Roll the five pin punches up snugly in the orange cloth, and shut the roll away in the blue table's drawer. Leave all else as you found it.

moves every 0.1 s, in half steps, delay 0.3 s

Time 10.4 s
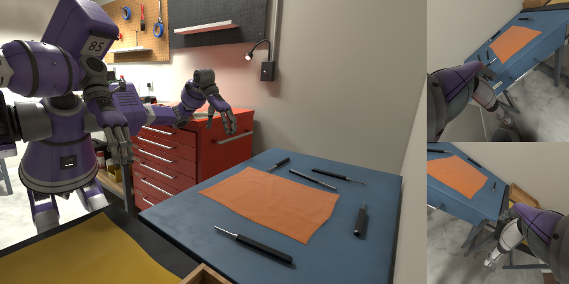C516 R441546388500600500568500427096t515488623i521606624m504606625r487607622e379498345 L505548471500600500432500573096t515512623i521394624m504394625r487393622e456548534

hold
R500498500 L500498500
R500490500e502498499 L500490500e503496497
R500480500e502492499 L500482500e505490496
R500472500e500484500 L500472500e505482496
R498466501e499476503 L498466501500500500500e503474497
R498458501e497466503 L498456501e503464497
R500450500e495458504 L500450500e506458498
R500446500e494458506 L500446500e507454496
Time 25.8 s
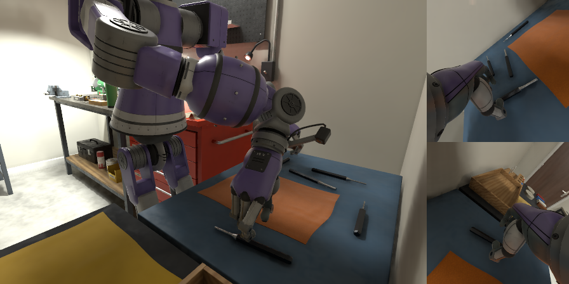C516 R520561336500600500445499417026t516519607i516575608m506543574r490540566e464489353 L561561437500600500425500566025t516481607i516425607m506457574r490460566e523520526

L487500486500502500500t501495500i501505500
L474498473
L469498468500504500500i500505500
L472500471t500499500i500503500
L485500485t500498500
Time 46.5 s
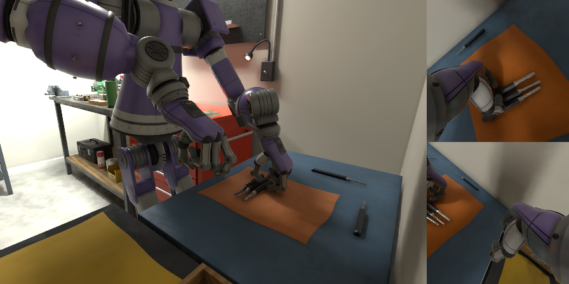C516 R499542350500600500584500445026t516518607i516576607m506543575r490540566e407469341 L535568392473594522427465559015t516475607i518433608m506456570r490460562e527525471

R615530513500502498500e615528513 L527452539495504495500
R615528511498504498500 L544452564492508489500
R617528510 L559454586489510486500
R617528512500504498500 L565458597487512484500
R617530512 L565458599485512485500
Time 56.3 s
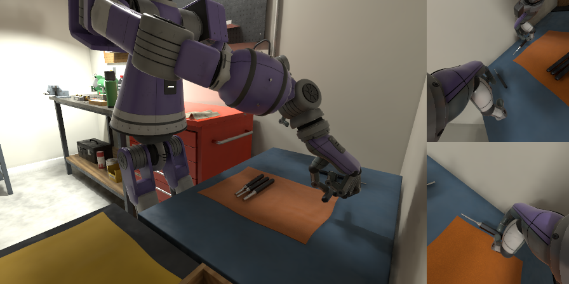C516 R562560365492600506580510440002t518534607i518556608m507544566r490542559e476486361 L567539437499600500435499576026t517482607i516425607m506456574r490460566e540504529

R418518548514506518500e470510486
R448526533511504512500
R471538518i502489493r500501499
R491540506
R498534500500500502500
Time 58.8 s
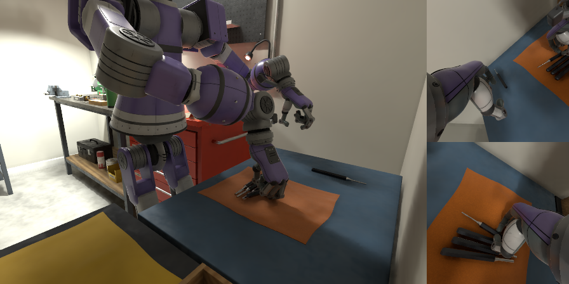C516 R533570383480594527556534424002t518533607i519555609m507545563r490543556e464493356 L567539437499600501435499576026t517482607i516425607m506456574r490460566e540504529

R500468500t499489502i498512500m499500505r500499505e502478489 L523524475500448500500
R497458496500498500500t500495500i499504500m500500503 L525526474500444498500
R481452486497494496500 L525526474502444498500
R461450471493492495500t500500499i500499500 L527526474502444500500
R436452450488486492500 L527524472502444500500
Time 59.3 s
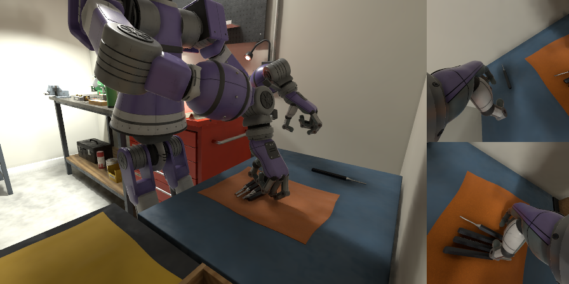C516 R533566384480594527556533424025t516520607i517575608m506544572r490541565e464491354 L572543433499600500415499552026t517482607i516425607m506456574r490460566e538513518

R418456437487480488500 L527526472502442498500
R408460429487478486500e380458451 L525526474502442498500
R405458428485478487500e367452460 L525526474500442498500
R408456429485478487500e360454476 L527526474500444498500
R408458431487480486500e353458492 L529526473502444500500
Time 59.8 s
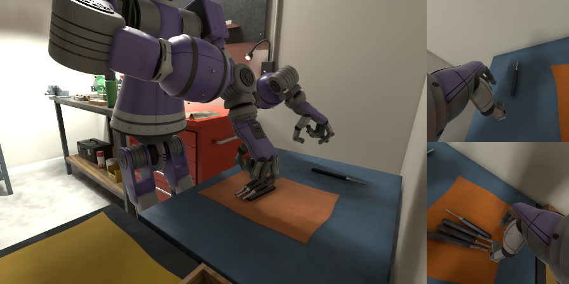C516 R521554374484597518565524428026t516518607i516575608m507544574r490540566e450483345 L579550426499600500400499504026t517482607i516425607m506456574r490460566e535522498

R413462434489480486500e356460507 L527526474502442500500
R425468444491482488500e375466518 L525526474500444498500
R446476458494488489500e406474520 L524522477500448498500
R466486472496492493500 L521522481502456500500
R485492485 L517514484500466500500
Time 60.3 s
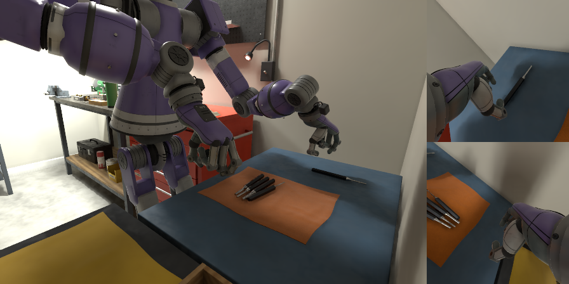C516 R498543355495600503580506440026t516518607i516575608m507544574r490540566e413471340 L586557419499600500411499454026t517482607i516425607m506456574r490460566e533522475

L512510489500478498500
hold
R500500500 L502502500500496500500
hold
L500500500500500500500
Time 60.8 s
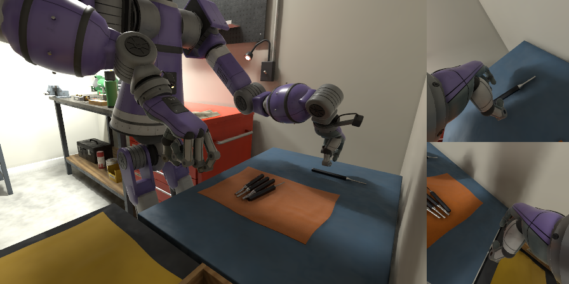C516 R490539349501600500584499446026t516518607i516575608m507544574r490540566e399467343 L590561415499600500433500426026t517482607i516425607m506456574r490460566e533517460

R500500500 L500502500t500497499i500503500
L500518502t500495499i500505500
L499536504t500495500
L497542505i500505500
L499536504i500505500
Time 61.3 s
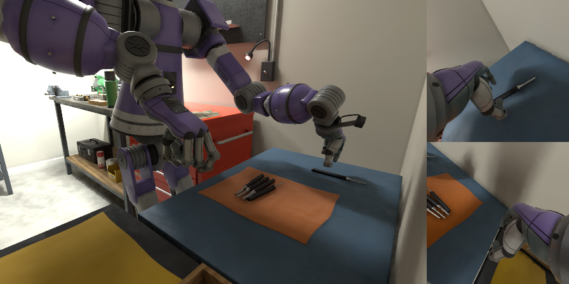C516 R490539349501600500584499446026t516518607i516575608m507544574r490540566e399467343 L591562415500600500434500425024t517480606i516427607m506456574r490460566e533516459

L500530502t500499500i500505500
L500526502t501497500i501505500
L500514500t501496500i501505500
Lt501496500i501505500
Lt500496500i500504501
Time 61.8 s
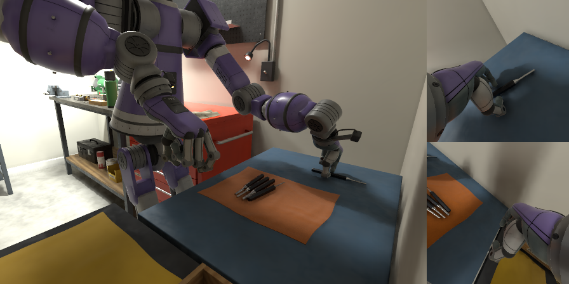C516 R490539349501600500584499446026t516518607i516575608m507544574r490540566e399467343 L591571416499600500434500425015t517476607i517434608m506456574r490460566e531517459

Lt500496500i500504501
Lt500496500i500505500
Lt500496500i500505500
Lt500500499i500505500
Lt500499499i500502499
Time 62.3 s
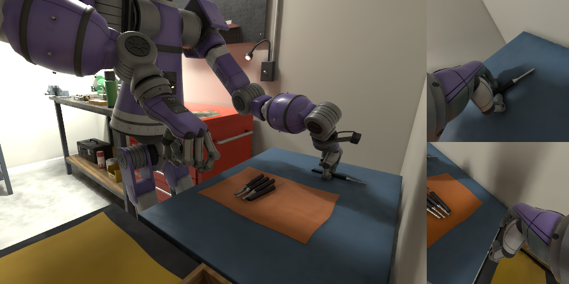C516 R490539349501600500584500446026t516518607i516575608m507544574r490540566e399467343 L591572416500600500434500425006t517470607i518440608m506456574r490460566e531517458

Lt501496497i501504497m500500498r500500498
Lt501491496i501507496m500500497r500500497
Lm500500497
Lt501492497i502509496m500500497r500500497
Lm500500497r500500497
Lm500500497
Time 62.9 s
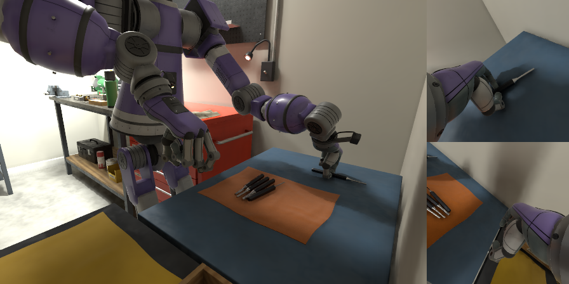C516 R489539349501600500584500446026t516518607i516575608m507544574r490540566e399468343 L591572416500600500434500425002t518467605i519443607m506456572r490460563e531517458

Lm500500497r500500497
hold
Lm500500497r500499497
L500496500
L500486500m500500497
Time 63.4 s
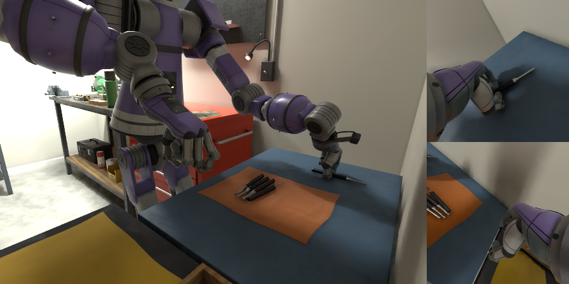C516 R489539349501600500584499446026t516518607i516575608m507544574r490540566e399467343 L590572416500600500434500425001t518466606i520443607m507456567r490460559e531517458

L502470500m500499498r500499499
L500458500
L493446495500504500500t500492496i501510495r500499499e509496512
L480446492500512500500e506502517
L458462482500528500500
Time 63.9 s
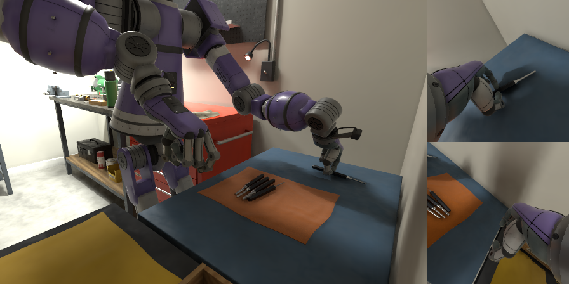C516 R490539349501600500584500446026t516518607i516575608m507544574r490540566e399468343 L591568415500600500434500425001t518466606i520444608m507455563r490458557e531518459

L436484477500540502500
L423496471500548502500
L420498468500552500500
L415500467500554500500
L416500468500554500500
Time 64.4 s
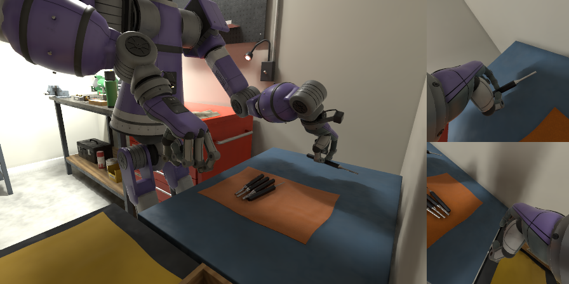C516 R490539349500600500584500446026t516518607i516575608m507544574r490540566e399467343 L581559412499600500419500441001t518466606i520444609m507455563r490458556e530521464

L416498468500554502500e487514527
L416500468500554502500e491510524
L418500468500554502500e492508520
L417500466498554502500
L417498466498552500500
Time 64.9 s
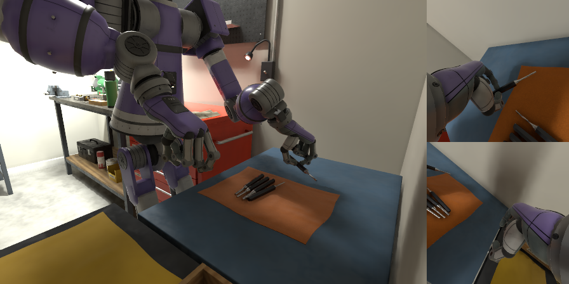C516 R490539349501600500584499446026t516518607i516575608m507544574r490540566e399467343 L559558403500600501401500486001t518466606i520444609m507455563r490458556e524527472

L424502471500548500500
L440512478500540502500
L458522484498528502500
L478532490498514500500
L491538496500506500500
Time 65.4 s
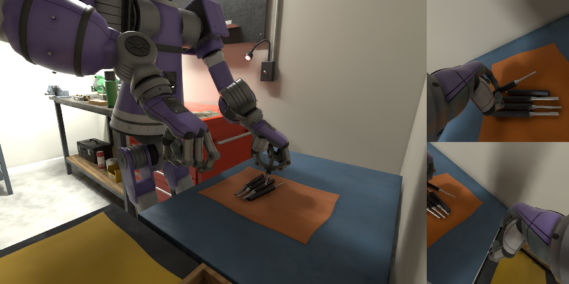C516 R489539349501600500584500446026t516518607i516575608m507544574r490540566e399467343 L538559395500600501405500531001t518466606i520444609m507455563r490458556e522529476

L500532500t501492497i501510493r499499500
L500524502
hold
L500504500
Le508498500
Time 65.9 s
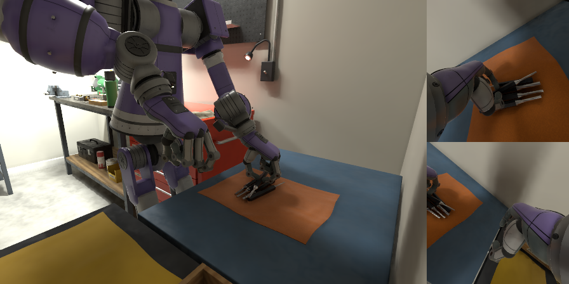C516 R490539349501600500584500446026t516518607i516575608m507544574r490540566e399467343 L534567393500600501409500541001t518466606i521444609m507455563r490457556e520530478

hold
hold
R502510518t500503500i500497500 L500498500t501494497i500508494
R506524540500502500500t501505500i501495500 L500496500t500498499i499503498
R510542567i501495500 L500490500t500501500i500499500
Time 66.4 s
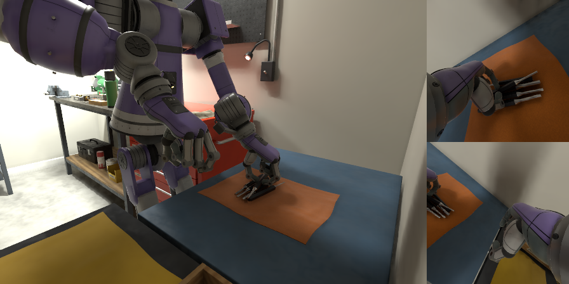C516 R490539349500600500584500446026t516518607i516575608m507544574r490540566e399467343 L534568394500600500409500541001t518466607i521444608m507455563r489457556e520530478

R514556585498504500500i500496500 L500482500t500502500i500499500
R514566599498504500500 L500468500t500502500i501498500
R516566605500504500500t500501500e586574502 L501460504500502500500t500503500i500498500
R515564603500504500500t499499499i500499499e586576511 L497464527500510500500t499506501i498491500m500501504r500502504
R515558591500504500500t500503498i501495498m500499499r500500498e576572521 L493478557500520500500t499507500i498490500m500500506r501503506
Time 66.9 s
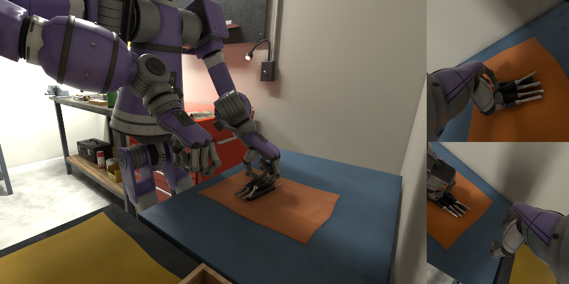C516 R492549363500600499583499444019t517523607i517569608m507544574r490540566e407474341 L534565394500600500409500540003t519468607i521443608m507455563r489457556e521530478

R510542569t500501500i500499500m499500500r500500499e554558522 L490498590500530502500t499504500i498492500m500500506r501503507
R507526543t500503500i500498500m500500499e532536516 L487512607500536502500i498496499m500500506r500501505
R503514522t500500501i499502501m500500501r500500501e516520507 L486520609500536500500i498499499m500501505r500500504
Re504504501 L489516592500532500500t500499499
R498502498 L492516569500524502500i499500500
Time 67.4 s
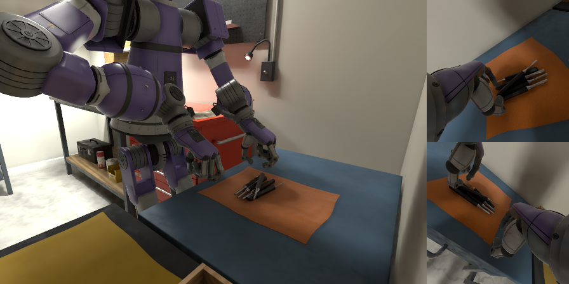C516 R495563385500600499581499441015t517525606i517566607m506544574r490540565e426492345 L532560407500600500416500555016t518475607i519432608m507455569r490460563e525529489

Ri500501500 L495508544500516502500m500500501r500500501
L497504523
hold
L500502500500500500500
hold
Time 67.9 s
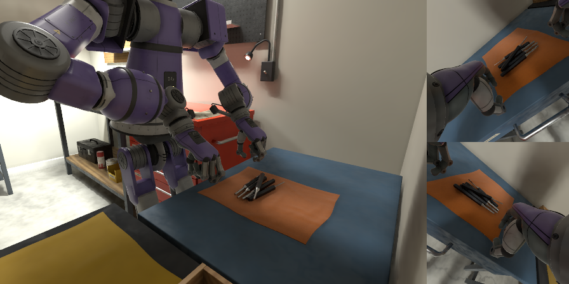C516 R495564387500600499581499442015t517525607i517568607m506543574r490540566e428494346 L530563426500600500431500572015t518474606i517432607m507456574r490460566e530520517

hold
R504512497500502500500 L504514499
R507526496 L508528498
R507532496502502500500 L508534498
R504528497 L506530499
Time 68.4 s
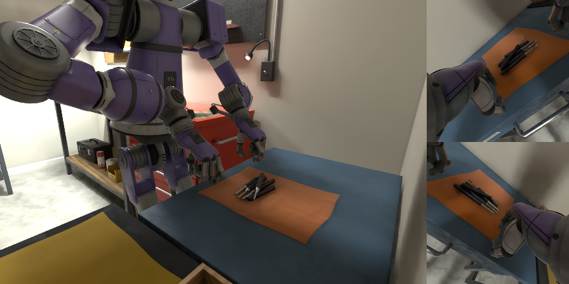C516 R495564387500600499581499442016t517525607i517568607m506543574r490540566e428494346 L530564426500600500431500572015t518474606i517432608m507456574r490460566e530520518

R502522500 L502524500
R500520502 L498520502
R500512500 L498514500
hold
L500502500
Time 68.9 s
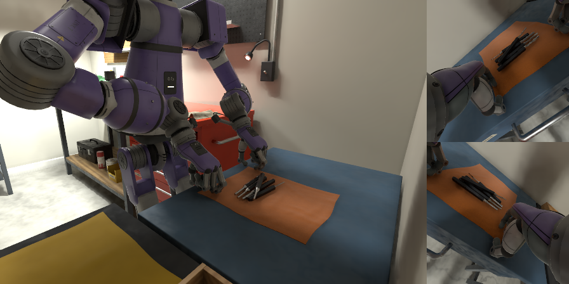C516 R496571386500600500580500441016t517525607i517568607m506543574r490540566e428497347 L531571426500600500431500572015t518474606i517432608m507456574r490460566e529520519

Ri500500501
Rt500503500i500498501 Lt500497500i500502501
Rt500505500i500496501 Lt500495500i500504501
Ri500495500 L500504500
Ri501495500 Li501505500
R500504500t501502500i501495500 Li501505500
Ri500495500 L498506502t500499500
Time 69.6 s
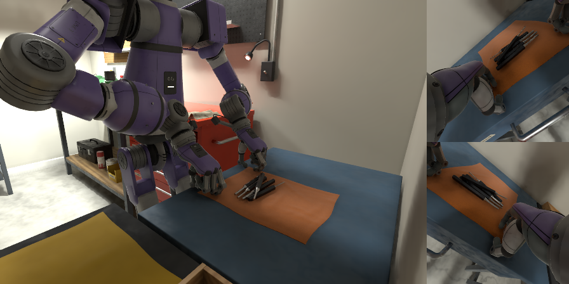C516 R496572386501600500580500441012t517528607i517566608m506543574r490540566e428498348 L531572426500600500431500572011t518472606i517434607m507456574r490460566e528521519

Rt500502500i500495501 Lt500498500i500504501
R498504502t500503500 Lt500497500i500504501
Rt500504500i501495501 Lt500497501i500504501
R498506502500500502500i500501500 Lt500497501i500498501
Rt500503499 Lt500497500
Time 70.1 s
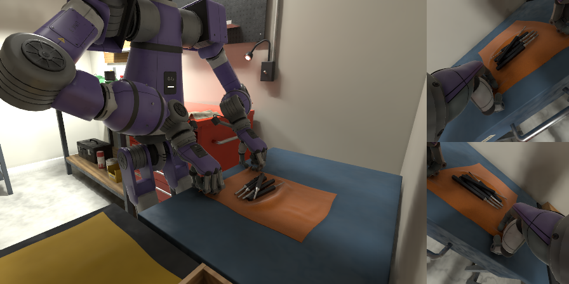C516 R497572386501600500580499440005t518532607i518560607m506543574r490540566e428498348 L531572426500600500431500572005t517468606i518439607m507456574r490460566e528521519

R496504503t500503499 L498504502t500497500
Rt500503500
Rt500503500 Lt500498500
R500504500 Lt500498500
Rt500503500
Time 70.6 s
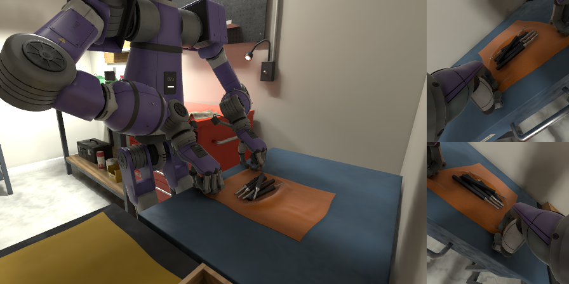C516 R497572386500600500580500440000t518536606i519559607m506544574r490540566e429498348 L531572426500600500431500572000t518463606i519440607m507456574r490460566e528521519

Rt500503500 L502506500
Rt500503500 Lt500498501
R500506500t500503500 L500504500t500498500
Rt500504500 Lt500498500
Lt500497500
R500504500t500503500
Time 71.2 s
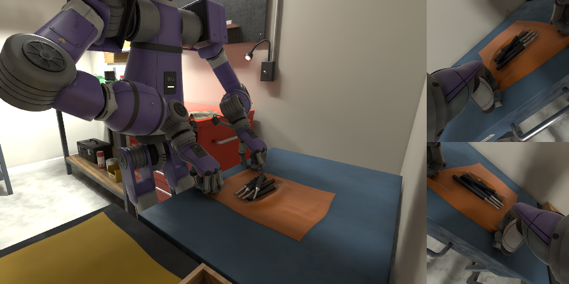C516 R496572386500600500580500440000t518541606i519559607m506544574r490540566e429498348 L531572426500600500431500572000t518460606i519440607m507456574r490460566e528521519

Rt500504500i500501501 L500506500
R500504498t500501498i500499500 Lt500497501
Rt501506496i501494498m500500497r500500498
Rt502510493i502490496r500500497 L502504500t500497500
Rt502511493i502490496m500500497 Lt500500499i500501500
R500504500m500500497r500500497 Lt501496497i501506498m500500498r500500498
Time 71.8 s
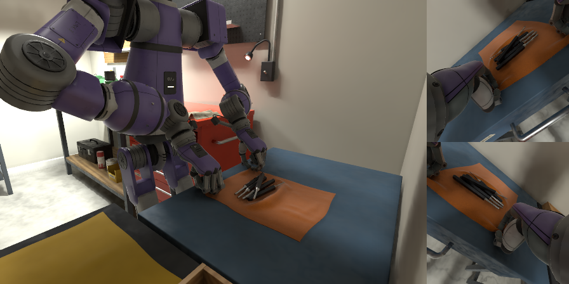C516 R496572386500600500580500441000t518544607i518560607m506544574r490540566e429498348 L531572426500600500431500572000t518457606i519440607m507456574r490460566e528521519

Rm500500497r500500497 Lt501491494i501510496m500500497r500500497
R500506502m500500497 Lt502490493i502510495m500500497
Rm500500497r500500497 L498504502t502490494m500500497r500500497
Rm500500497 Lm500500497r500500497
R498504500m500500497r500501497 L500506502m500500497
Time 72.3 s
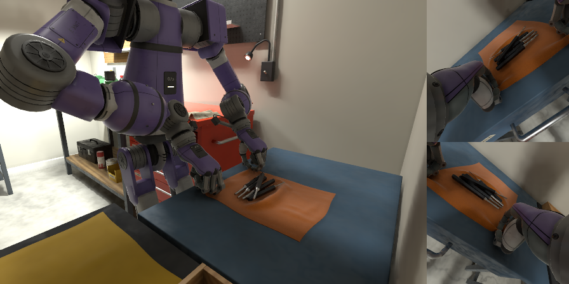C516 R497572386500600500580500440000t519544606i520558606m507544569r490540561e429498348 L531572426500600500431500572000t518455605i519441606m507456572r490460564e528521519

Rm500500497 L500506500i500509496m500500497r500500497
Lm500500497
Rm500501498r500501499 Lm500500497r500499497
Lm500500497
R500506502m500501499r500501499 Lr500499498
